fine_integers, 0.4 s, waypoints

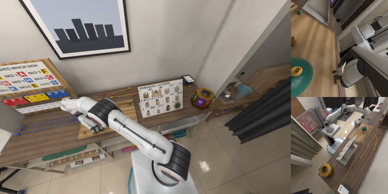R 443 417 827, -19 5 -98, -50 -86 5, 18, tips 21 39 177, 21 95 178, 9 62 105, -14 57 94, -30 55 84. Base. Head -15 48. Camera 18 139 1596, 65 -17 -74, -26 -97 0
44254,41716,82670,-30149,8226,3039,1816,2113,3920,17659,2133,9543,17802,883,6190,10541,-1428,5716,9357,-3017,5530,8446,0,0,0,-2603,8366

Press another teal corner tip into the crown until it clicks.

44370,41724,81078,-30081,8306,3020,773,2104,4619,17653,2144,8728,17811,866,6211,10575,-1439,5713,9371,-2962,5522,8405,0,0,0,-2613,8367
